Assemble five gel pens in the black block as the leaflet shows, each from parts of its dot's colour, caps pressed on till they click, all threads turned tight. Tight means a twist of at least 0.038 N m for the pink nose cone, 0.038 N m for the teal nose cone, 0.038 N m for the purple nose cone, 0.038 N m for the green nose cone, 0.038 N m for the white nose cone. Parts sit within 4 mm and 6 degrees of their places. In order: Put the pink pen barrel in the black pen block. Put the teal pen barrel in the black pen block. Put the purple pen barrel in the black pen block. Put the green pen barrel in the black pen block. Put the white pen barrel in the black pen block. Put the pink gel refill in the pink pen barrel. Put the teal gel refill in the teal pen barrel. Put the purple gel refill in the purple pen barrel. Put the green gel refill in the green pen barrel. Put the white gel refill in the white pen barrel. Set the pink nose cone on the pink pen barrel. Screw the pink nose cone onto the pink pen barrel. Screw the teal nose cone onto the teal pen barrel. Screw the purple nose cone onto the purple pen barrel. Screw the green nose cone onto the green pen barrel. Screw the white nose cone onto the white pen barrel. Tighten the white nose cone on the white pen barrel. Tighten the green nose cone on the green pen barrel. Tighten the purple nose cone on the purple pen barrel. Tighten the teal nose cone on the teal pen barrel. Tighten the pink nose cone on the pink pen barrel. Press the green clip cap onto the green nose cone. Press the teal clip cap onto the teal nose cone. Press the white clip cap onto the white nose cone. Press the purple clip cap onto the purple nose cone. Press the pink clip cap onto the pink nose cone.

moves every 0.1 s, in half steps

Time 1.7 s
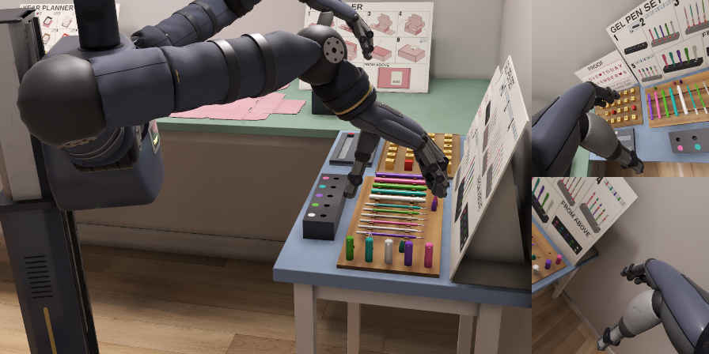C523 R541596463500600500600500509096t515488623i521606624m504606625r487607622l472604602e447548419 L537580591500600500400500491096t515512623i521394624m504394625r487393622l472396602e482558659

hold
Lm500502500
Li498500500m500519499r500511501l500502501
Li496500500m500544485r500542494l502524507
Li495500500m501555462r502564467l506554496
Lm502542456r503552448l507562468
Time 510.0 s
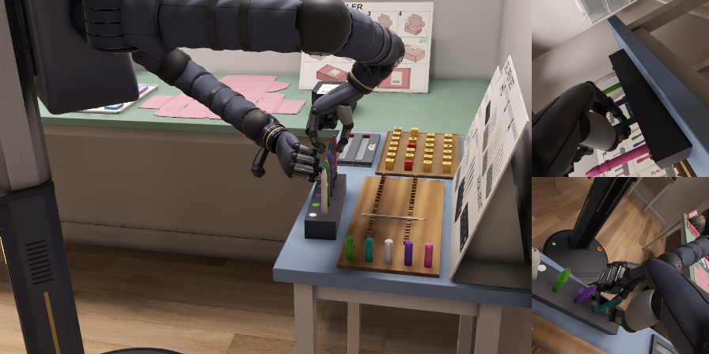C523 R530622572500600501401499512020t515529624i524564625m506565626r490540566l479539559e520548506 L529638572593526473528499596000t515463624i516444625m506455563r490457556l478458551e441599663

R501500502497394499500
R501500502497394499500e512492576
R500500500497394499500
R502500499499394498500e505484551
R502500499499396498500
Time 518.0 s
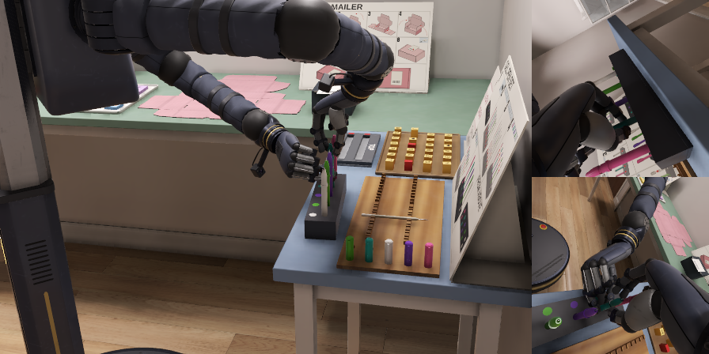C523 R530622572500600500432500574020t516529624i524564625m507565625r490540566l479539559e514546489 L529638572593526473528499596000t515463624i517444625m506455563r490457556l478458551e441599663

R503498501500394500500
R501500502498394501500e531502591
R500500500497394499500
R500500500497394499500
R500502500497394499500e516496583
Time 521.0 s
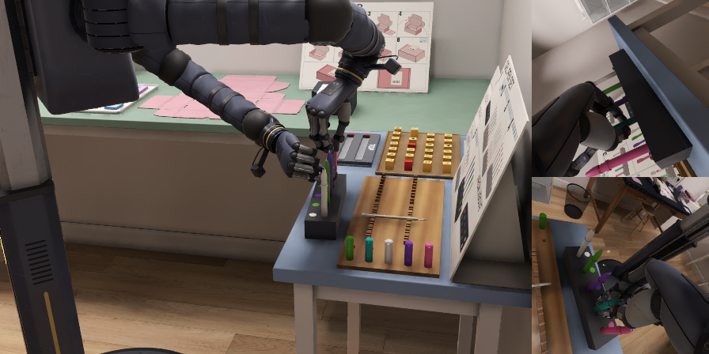C523 R530622572500600499410500457002t515536624i523554625m506553625r490540560l479540554e522547521 L529638572593526473528500596000t515463624i516444625m506455563r490457556l478458551e441599663

R499500498503606501500t501510497i499496499l500500498
R500500500502604499500r500501498l500500498e485502420
R499500498502604499500i499495498r500501498l500501498 Le498502501
R499500498502606499500e475496409
R497500499502606499500
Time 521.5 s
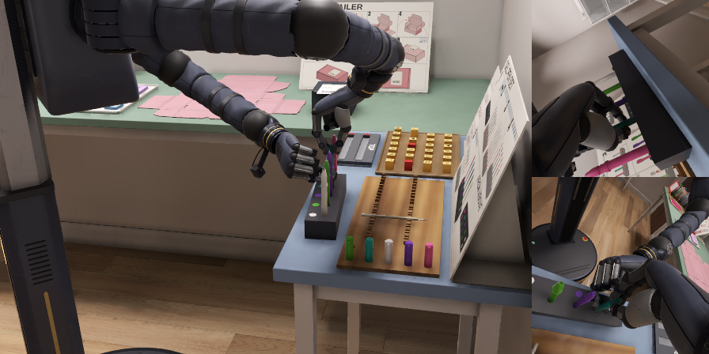C523 R530622572500600500416500554002t515536624i523553625m507553626r490541557l478541552e518548500 L529638572593526473528500596000t515463624i516444625m506455563r490457556l478458551e441600663

R498498501502606499500m499494497r499501499l500501499e464490413
R497498499502604499500
R497498499502598499500e464480432
R498500501502580499500i499496499r500502499e472470457 Le500500500
R498500501502562499500
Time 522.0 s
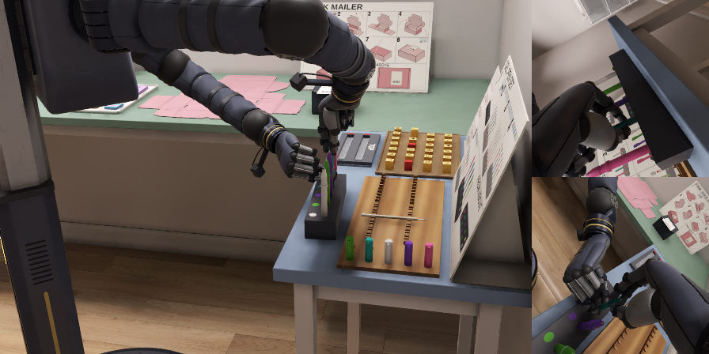C523 R530622571500600500487500599001t515537624i523554625m506552625r490542556l478542551e509543482 L529638572593526473528500596000t515463624i516444625m506455563r490457556l478458551e440599663

R498500501502554499500
R498500501500552500500
R496500499500550500500t501506499i499497499m500497499
R496500501500550500500e494502489
R498500501500550500500t501507498
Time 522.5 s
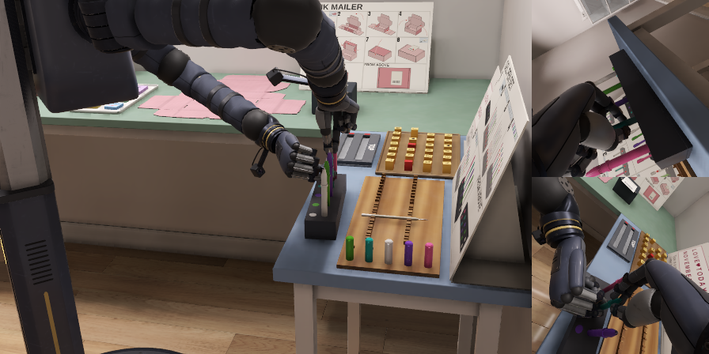C523 R530622572500600501535499594002t514536624i523554625m507553626r490543556l478542551e507539478 L529638572593526473528500596000t515463624i516444625m506455563r490457556l478458551e440599663

R500500500500552500500t501508497m499495498
R500502500500560500500t502509496i499496498m499494497
R501500502500570500500t503510497
R501500502500580500500i499495498m500493496e521524531
R501500502500592500500m500493497
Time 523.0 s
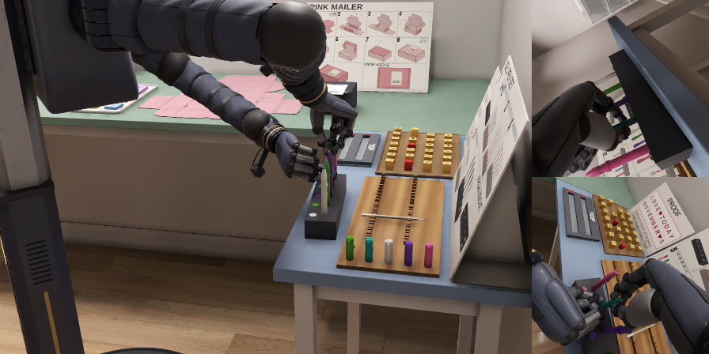C523 R530623572500600501585500553001t513537624i523553625m506552625r490543556l478542551e508546480 L529638572593526473529500596000t515464624i517444625m506455563r490457556l478458551e440599663

R501498504499602498500e546520579
R501498504499606498500 Lt505479491i503518492
R499500503498606501500e543524599
R498500501498606501500
R498500501498594501500t503507498i499497499m500497499e523524585
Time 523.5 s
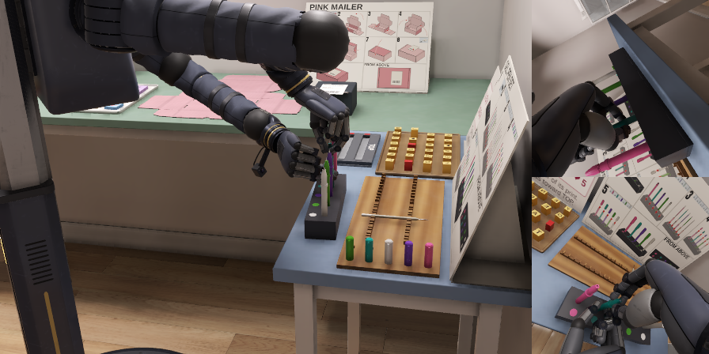C523 R530622572501600502591499459000t511537624i523553625m506550625r490543556l478542551e519553503 L530638572593525473528500596000t516462623i516445625m506455563r490457556l478458551e441599663

R498500501496554501500t501502500i500499500m500499500
Rt501499500i500502500m500501500
R499500498498502501500t502497500i500503500m500503500
Rt502496500i500504500m500505500
Rt502494500i500506500m500508500r500499501l500500501
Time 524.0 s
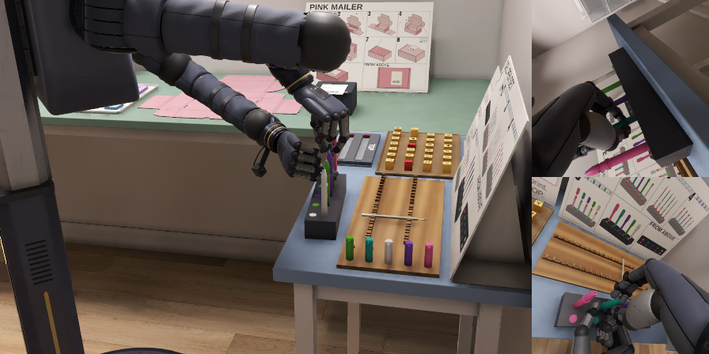C523 R530623572501600500584499446007t512533624i523557625m506554625r490543556l478542551e520555509 L530638572593526473528499596000t516462623i516445625m506455563r490457556l478458551e441599663

R499498503t503492500i500508500m500511500r500498504l500498504
Rt502495500l500499503
Rt502500500r500499506l500499504
hold
Rl501498504
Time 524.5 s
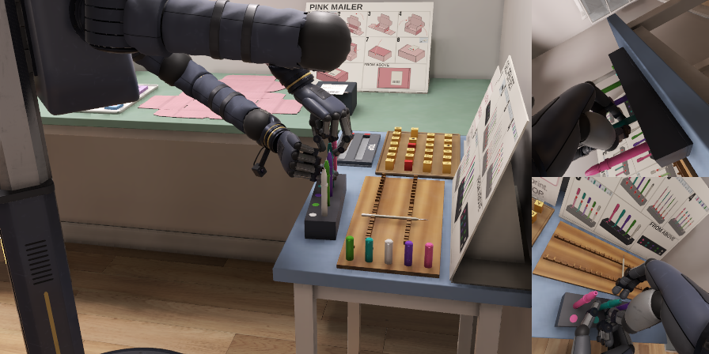C523 R530622572501600500584499446020t514529624i523564625m506564625r490541562l478540556e520555509 L530638572593526473528499596000t516462623i516445625m506455563r490457556l478458551e441599663

Rr500500502
Rr500500502l501499503 Lt502481492i503518492
Rr500500502
Rr500500502
Rl500500501
Rr500499501
hold
R497498499
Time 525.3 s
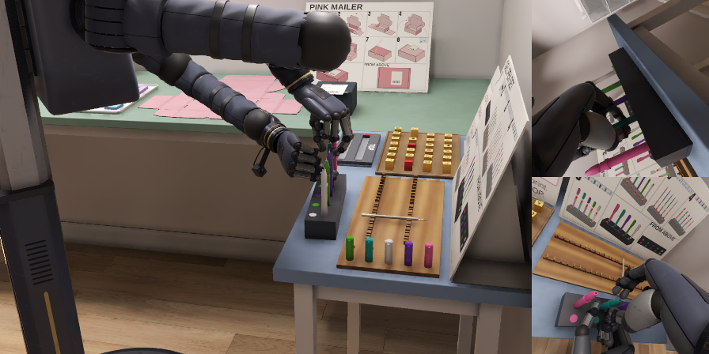C523 R530622572501600500584499446019t514529624i523564625m506564625r490540566l479539560e520555509 L530638572593526473528500596000t516462623i516445625m506455563r490457556l478458551e441599663

hold
R498498501
hold
Lt502483493i503516493
Lt501492497i501508497
Lt500501500i499500500
Lt500502500i499498500
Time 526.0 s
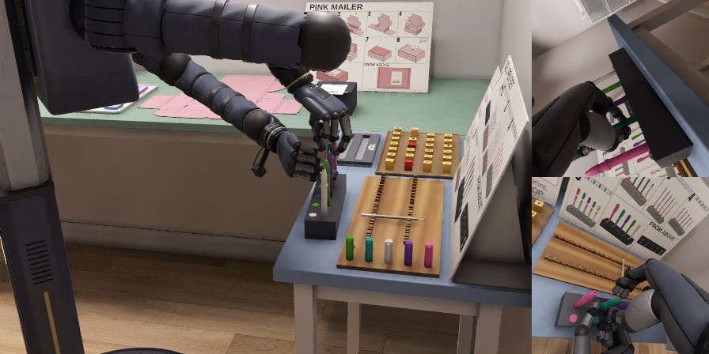C523 R530622572501600500584499446019t514529624i523564625m506564625r490540566l479539560e520555509 L530638572593526473528500596000t515464624i516444625m506455563r490457556l478458551e441599663

Lt500502500i500497500
Lt501502500i500496500
Lt501502500
hold
Lt499502500i499498500m500500502r500501502l500501501
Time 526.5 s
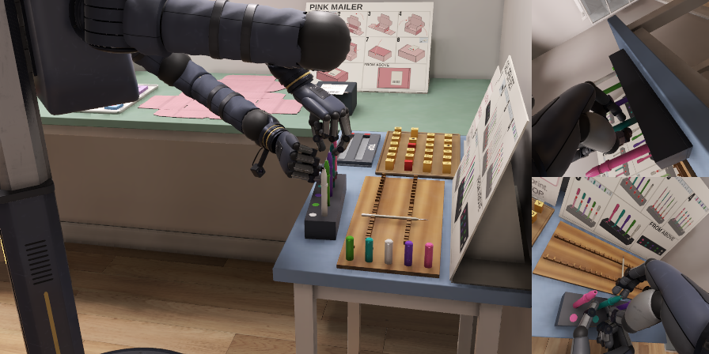C523 R530622572501600500584499446019t514529624i523564625m506564625r490540566l479539560e520555509 L529638572593526473528500596005t516467624i516440625m506455563r490457556l478458551e441599663

Lt499502500i499498500m500501507r500502506l501502505
Li499497500m500501505r500502504l500502504
Lt500502501m500502505r500502506l501501506
Lm500501504r500501505
Lm500501504r500501505l501501504
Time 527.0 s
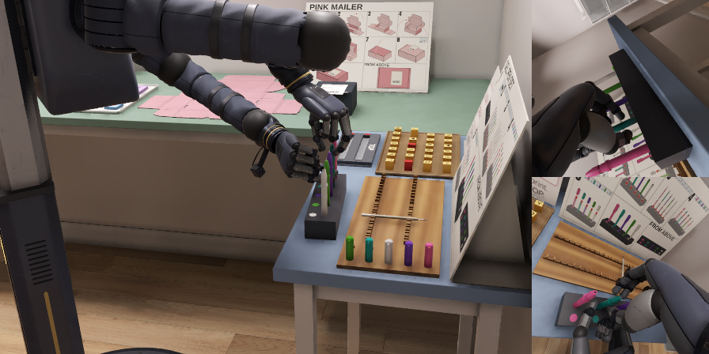C523 R530622572501600500584499446019t514529624i523564625m506564625r490540566l479539560e520555509 L529638572593526473528500596008t515470625i515436625m506458571r490460564l479460558e441599663

Lr500500502l500500502
L494498502m500499502r500500501l500500501
L487496505
L483496506
L482494504m500499501
